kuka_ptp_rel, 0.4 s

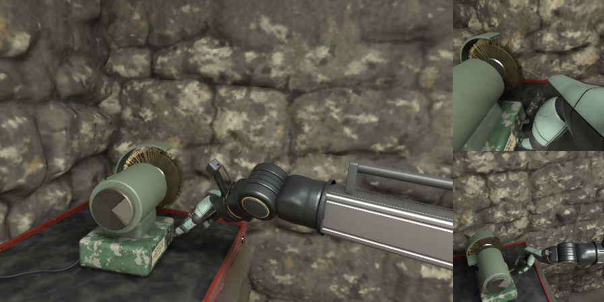R joints -75 91 111 186 -32 -41 101, 325 843 1040, -8 73 -68, 99 10 0, 21, tips 15 22 124, 15 71 125, 6 44 75, -10 40 66. Torso joints 651. Camera -298 611 1344, 95 23 -21, 25 -96 7

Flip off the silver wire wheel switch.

PTP_REL {A1 -0.20, A2 -1.50, A3 2.3, A4 1.9, A5 -1.18, A6 1.14, A7 1.54}
